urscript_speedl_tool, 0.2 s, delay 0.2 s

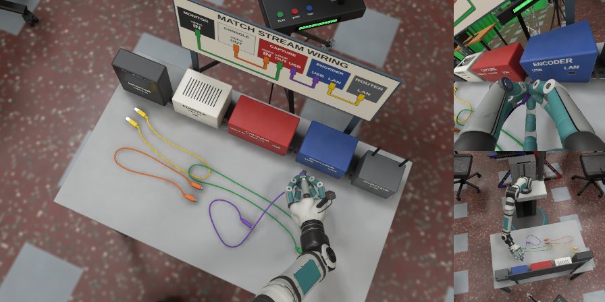R 213 1323 326, -5 40 91, 19 90 -39, 10, tips 0 -12 144, 9 -3 143, 7 9 143, -5 13 144, -12 -7 144. Base. Camera 1403, 0 95 30, 100 0 0

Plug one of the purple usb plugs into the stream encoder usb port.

speedl(in_tool([0.035, 0.032, 0.045, 0.38, -0.51, 1.06]), a=5)
rq_move(244)
set_thumb([0.000, -0.028, 0.015])
set_index([0.031, -0.013, 0.023])
set_middle([0.019, 0.029, 0.016])
set_ring([-0.019, 0.034, 0.021])
set_little([-0.033, -0.015, 0.022])
set_base([0.000, 0.000, 0.00])
